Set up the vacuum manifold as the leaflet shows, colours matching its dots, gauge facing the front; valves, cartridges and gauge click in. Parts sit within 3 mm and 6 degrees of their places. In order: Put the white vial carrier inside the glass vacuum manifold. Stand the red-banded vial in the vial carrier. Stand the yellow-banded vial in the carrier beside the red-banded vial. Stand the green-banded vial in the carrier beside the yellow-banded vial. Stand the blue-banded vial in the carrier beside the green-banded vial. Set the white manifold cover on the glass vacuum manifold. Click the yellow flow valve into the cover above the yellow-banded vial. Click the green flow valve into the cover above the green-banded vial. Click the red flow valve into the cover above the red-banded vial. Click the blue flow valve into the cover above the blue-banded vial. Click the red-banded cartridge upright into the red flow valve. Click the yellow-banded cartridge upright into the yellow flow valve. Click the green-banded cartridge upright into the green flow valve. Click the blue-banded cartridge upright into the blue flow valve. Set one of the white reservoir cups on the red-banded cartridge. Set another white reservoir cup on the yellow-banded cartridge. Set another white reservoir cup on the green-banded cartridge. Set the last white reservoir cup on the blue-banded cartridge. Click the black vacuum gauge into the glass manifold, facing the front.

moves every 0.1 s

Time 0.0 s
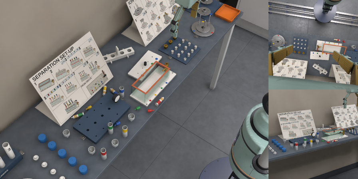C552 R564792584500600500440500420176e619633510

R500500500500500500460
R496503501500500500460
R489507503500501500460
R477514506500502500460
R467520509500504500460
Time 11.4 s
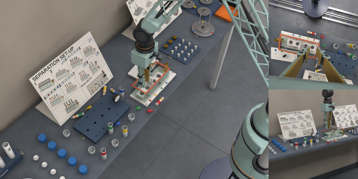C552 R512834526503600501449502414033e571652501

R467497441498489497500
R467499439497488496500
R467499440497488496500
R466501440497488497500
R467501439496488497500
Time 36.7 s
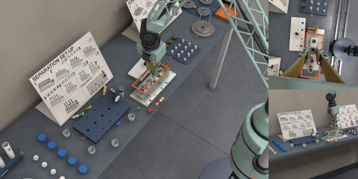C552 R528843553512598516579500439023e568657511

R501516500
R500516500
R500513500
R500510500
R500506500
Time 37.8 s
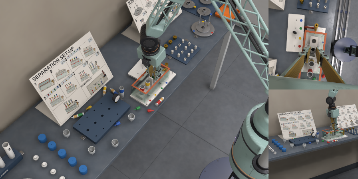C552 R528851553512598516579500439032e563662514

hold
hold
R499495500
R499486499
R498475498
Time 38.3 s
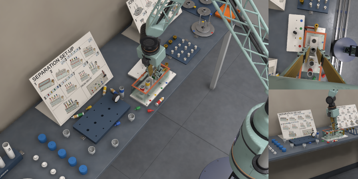C552 R528848553512598516579500439033e564661513

R498467497
R492466495500502500500
R483470491500503499500
R469479485500504499500
R455487478500505499500
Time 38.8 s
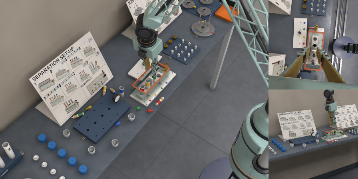C552 R521833549513598516577500437033e570653505

R444495474500507500500
R438502471500507500500
R441510473500507500500
R449520476500506501500
R462528482500505501500
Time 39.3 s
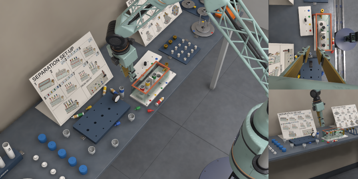C552 R492835536517597515569499428033e553664497

R473531487499503502500
R482527492499502502500
R489520496
R494512497
R498505498500500502500
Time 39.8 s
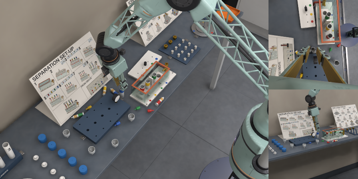C552 R483846532517598514566499425033e543674497

hold
R500500500
hold
R500503500
R500508500
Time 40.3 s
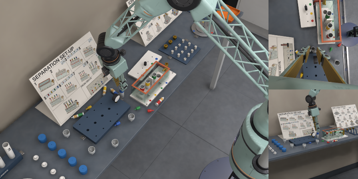C552 R483847532516598514566500425033e543674497

R501513501499500501500
R501516501
R502515501
R500511501
R500506501
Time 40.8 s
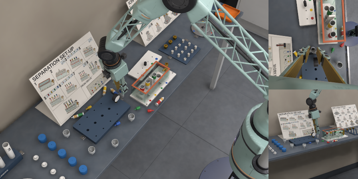C552 R484854532515598513566500425033e540678498

hold
hold
hold
R500500500500500500487
hold
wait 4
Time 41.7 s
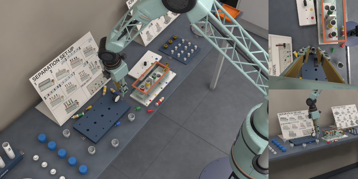C552 R484854532515598513566500425033e540678499

hold
hold
R500499500
R501492500
R501482500501500500500
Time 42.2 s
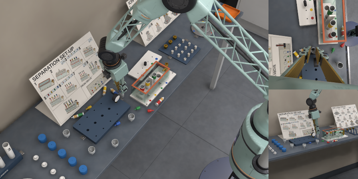C552 R484853532515598513566500425023e540677498

R501472501
R501466501
R507459504500499499500
R515453509500497499500
R524454515500496499500
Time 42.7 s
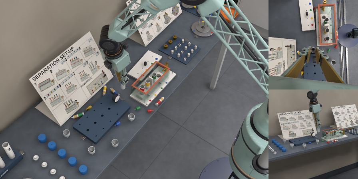C552 R487834534514598515568501427023e551665496

R532461520499496499500
R541471526499496498500
R550481531500496498500
R555492534501495498500
R557498534501494498500
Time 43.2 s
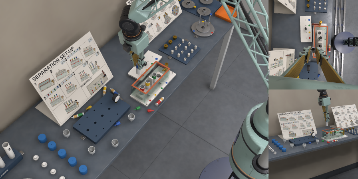C552 R509821547512598515574501432023e571652501

R555503532501495498500
R551506530501496498500
R541511525501497499500
R531517519501497498500
R518526511501498498500
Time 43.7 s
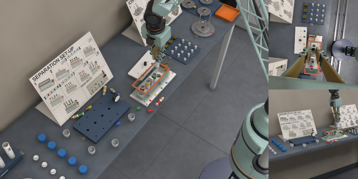C552 R533825561511598516579501438023e583648509

R509533505
R502535502
R500531500
R500523499
R500516499
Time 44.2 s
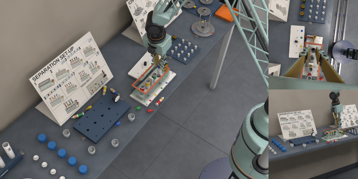C552 R535840562513598517579500439023e573656516

R500507500
hold
hold
R500505500499500501500
R499511500
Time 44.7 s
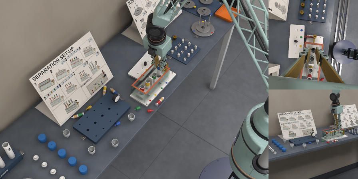C552 R535843562512598516579500439023e572657517

R499516500499500501500
R500516499
R500513500
R500510500
R500506500
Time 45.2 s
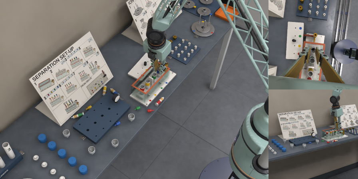C552 R535850562511598515579500439023e568661520

hold
hold
R500501500500500500510
R500501500500500500506
hold
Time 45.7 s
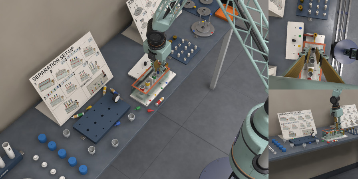C552 R535850562511598516579501439026e568661520

hold
R500498500
R499491500
R499482499
R498473498499500500500
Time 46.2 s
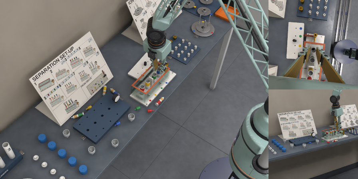C552 R535847562511598516579501439029e570659519

R497470500499501501500
R492475508498502501500
R487485518497504502500
R478497532495506503500
R474505542493508505500
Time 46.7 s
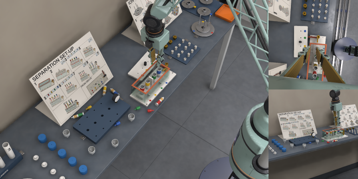C552 R529837569509599511576501435029e576656520

R472510545493508506500
R474514541494507506500
R480519530496506506500
R487526520498505505500
R495530510
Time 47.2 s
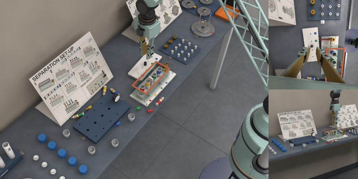C552 R518845587502600499567498426029e571669537

R498531504
R501525500501500502500
R501517499
R501508500
hold
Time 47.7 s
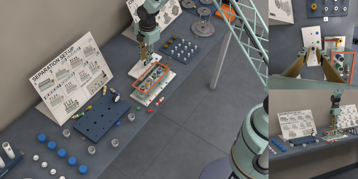C552 R517856588500600500567500426029e568675542

hold
R500499499
hold
hold
R500508500500500500496
